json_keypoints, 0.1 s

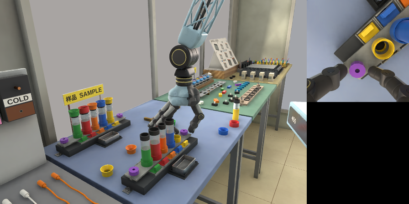R 522 -122 63, 1 0 -100, 93 38 1, 36, tips 0 -31 175, 30 124 157, 0 28 178, -30 124 157. Base. Camera 428 648 426, 25 -92 -31, -97 -25 -4
{"arm": {"points": [521.7, -121.7, 183.5, 496.5, -132.2, 63.3, 548.2, -111.0, 63.6], "thumb": [0.0, -30.9, 175.5], "index": [30.3, 124.5, 157.0], "middle": [0.0, 28.4, 178.2], "ring": [-30.3, 124.4, 157.3]}, "base": [0.0, 0.0, 0.000]}

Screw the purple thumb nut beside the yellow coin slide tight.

{"arm": {"points": [521.4, -120.7, 181.4, 500.0, -129.2, 61.5, 542.2, -113.0, 61.3], "thumb": [0.0, -23.3, 176.0], "index": [30.3, 124.4, 157.1], "middle": [0.0, 23.2, 178.2], "ring": [-30.3, 123.8, 157.4]}, "base": [0.1, 0.0, 0.000]}
